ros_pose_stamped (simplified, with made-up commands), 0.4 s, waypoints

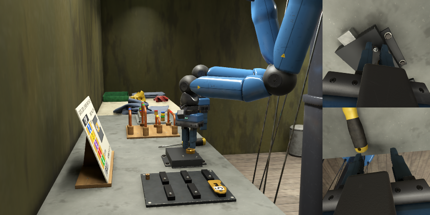R 284 -254 78, 0 0 -100, 9 -100 0, 56. L 375 -70 44, 0 0 -100, -74 67 0, 18. Base. Camera 625 1065 356, -13 -98 -14, -99 13 -1
right_pose: {position: {x: 0.2842, y: -0.2540, z: 0.0782}, orientation: {x: 0.999, y: 0.044, z: -0.002, w: 0.001}}
right_gripper: {position: 0.0559}
left_pose: {position: {x: 0.3753, y: -0.0698, z: 0.0435}, orientation: {x: -0.406, y: 0.914, z: -0.002, w: 0.001}}
left_gripper: {position: 0.0184}
base: {forward: 0.0000, left: 0.0000, turn_left: 0.000}

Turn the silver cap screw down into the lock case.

left_pose: {position: {x: 0.3753, y: -0.0690, z: 0.0437}, orientation: {x: -0.784, y: 0.621, z: 0.001, w: -0.002}}
base: {forward: 0.0000, left: 0.0001, turn_left: 0.000}
